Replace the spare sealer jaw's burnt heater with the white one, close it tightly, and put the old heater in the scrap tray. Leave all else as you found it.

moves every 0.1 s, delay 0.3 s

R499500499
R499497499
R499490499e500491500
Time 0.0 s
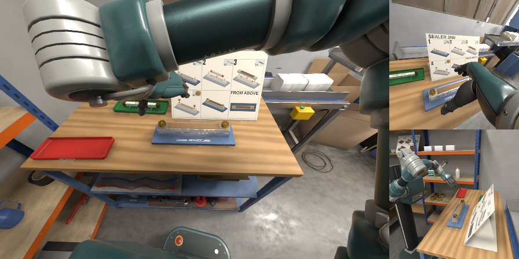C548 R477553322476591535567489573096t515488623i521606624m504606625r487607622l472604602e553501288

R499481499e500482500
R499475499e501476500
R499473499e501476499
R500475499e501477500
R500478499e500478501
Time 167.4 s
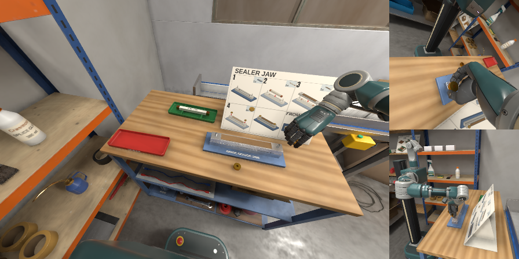C548 R600602322500600500410500456021t514529624i521565625m504567625r487561622l472564609e619545256

R510539497500512500500e502511495
R502542499e499511503
R500536499501501499500
R499526499
R499515499
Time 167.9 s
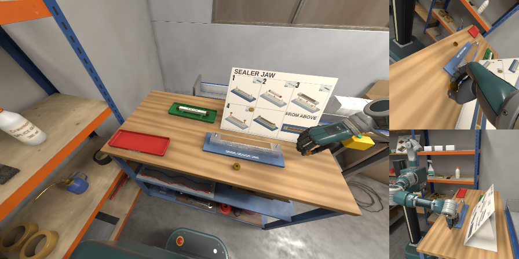C548 R614615319500600499400500505020t514530624i521564625m504566625r487561622l472563609e623551244

R498507499
hold
hold
Rt501513497i499494498m501493498
Rt500505499i500497499m500497499
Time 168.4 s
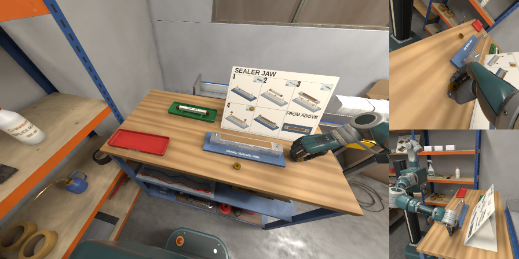C548 R614626319500600500400500506020t514530624i521564625m504566625r487560622l472563609e623553245

Rt500499500i500501500m500501500
Rr500501500l500501500
Rt500499500i500502500m500502500r500503500l500503500
Rt500498500i500503500m500502500r500504500l500504500
R499499500t500495500i500505500m500505500r500506500l500506500
Rt500489500i500510500m500510500r500515500l500514500
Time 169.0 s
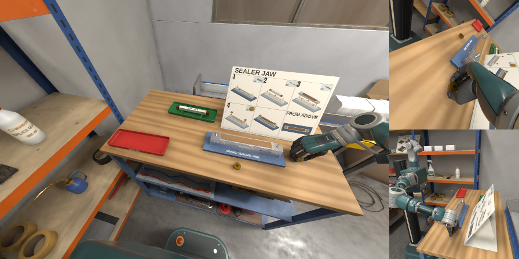C548 R614626319500600500400500506023t514528624i522565625m504567625r487561622l472563609e623553245

Rt501487500i500512500m500512500r500516500l500513500
R499499499m500507500l501510500
Rm500503500l501506500
hold
Rl500502500
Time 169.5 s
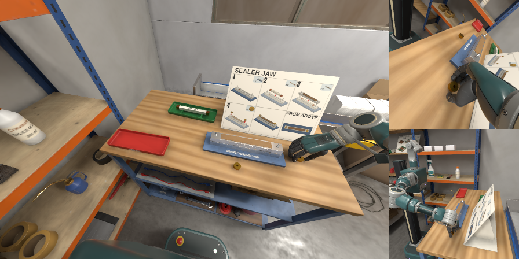C548 R614627319500600500400500506043t514518624i522575625m504577625r487575622l472577609e623553245

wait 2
R499491499
R499480499
R498468499
R497462499
R492460501499505500500e501489494
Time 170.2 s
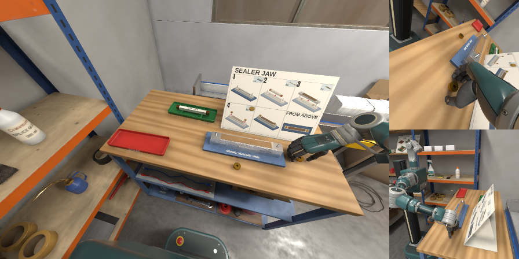C548 R614626319500600500400500506052t515513624i522580625m504580625r487580622l473583609e623553245

R486461502498511501500e501486491
R472469506496523502500e502490487
R459481509494534503500
R450492512494541504500
R447497513495543506500
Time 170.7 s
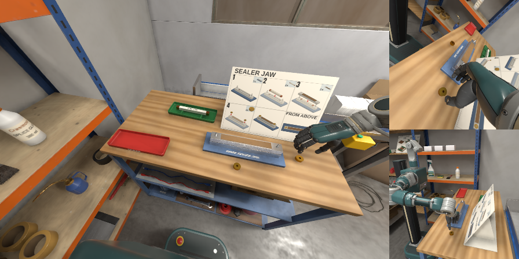C548 R611609320500600499401500513052t515513624i522580625m504580625r487580622l473583609e624548241

R449499512496542507500
R453500510497540507500e501497490
R457500509498536506500e500493495
R461500508499532506500
R464500507499529506500
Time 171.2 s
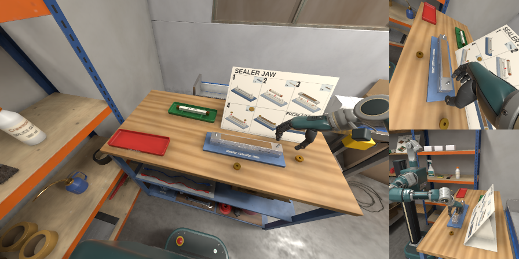C548 R589603325490599492430498571052t515513624i522580625m504580625r487580622l473583609e625548233

R466500506499528506500
R466500506500528505500e499501512
R466500506501528505500e499509516
R468500506501527505500e498512521
R473499506502523504500
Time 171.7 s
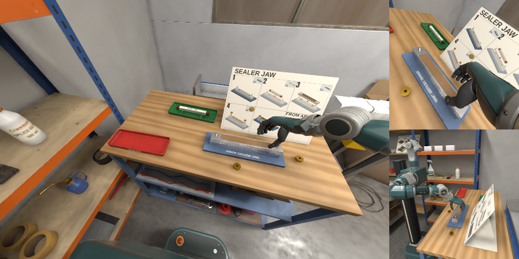C548 R570604329477597498478497597052t515513624i522580625m504580625r487580622l473583609e625544234

R478499505502518503500
R487499502501510502500
hold
hold
hold
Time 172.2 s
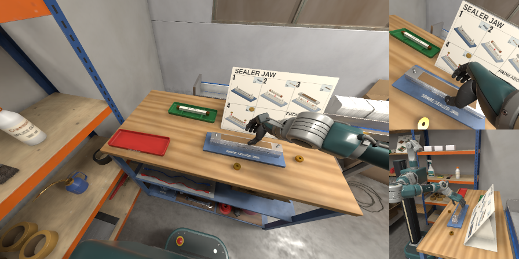C548 R555604333472595511519494598052t515513624i522580625m504580625r487580622l473583609e623547245

hold
hold
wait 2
R500508499t500502500i499499500m500499500r500499500l500499500
R501517499t500503500r500498500l500498500
R502524499t500509499i499496500m500498500
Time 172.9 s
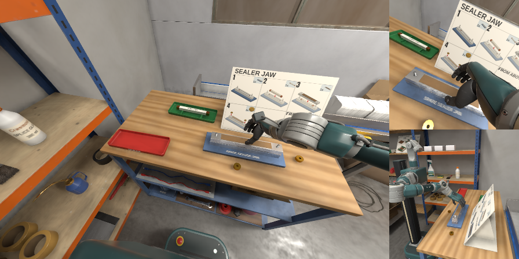C548 R554604333471595512522495597052t515513624i522580625m504580625r487580622l473583609e623547246

R501523499t500502500i500499500m501500500
R500518499t500507499i500496500m500498500
R500511499t500497500i500501500m500499500
hold
R499501500
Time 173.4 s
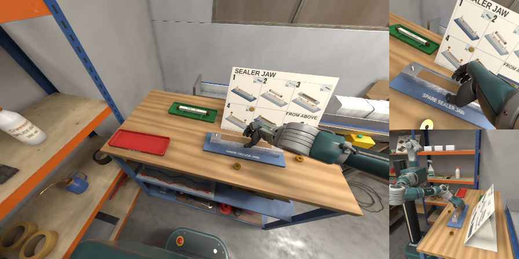C548 R555613333471595512522495597045t515518624i521577625m504579625r487579622l473581609e623550247

hold
hold
hold
hold
hold
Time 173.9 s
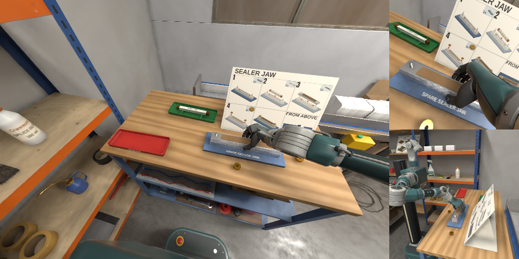C548 R555615333471595512522495597047t515516624i521578625m504578625r487579622l473581609e623552247

Rt500505500i500495500m500495500r500494500l500494500
Rt500510500i500489500m500489500r500489500l500489500
Rt500504500i500498500m500499500r500495500l500495500
Rt501513498i500494499m500498499r500497500l500498500
Rt502526493i500489497m500496498r500498499
Rt503533489i500484496m500493498r501494498
Rt503531490r501493498
Rt503532488i500481495m501489497l500496500
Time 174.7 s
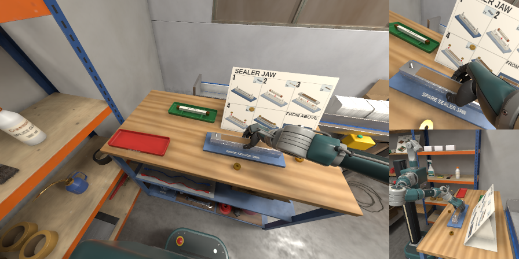C548 R555615333471595512522495597036t515522624i521573625m504574625r487573622l472573609e623552247

R499496499r500494499
R499490499l500498500
R499483499i499481495l500498500
R499479499e500490497
R499475499
R499473498
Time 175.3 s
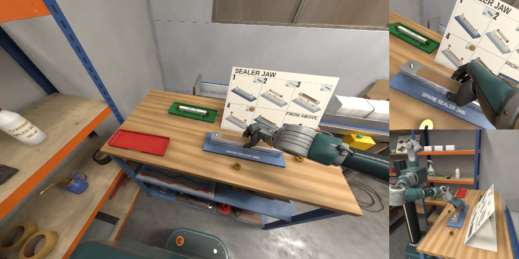C548 R555613333471595511522495597034t516524624i522573625m504573625r487572622l472572609e623551246

R504474494
R514477486
R525484477
R535494470500499500500t501533488m500491498r501494498l501498500
R540502466500498500500
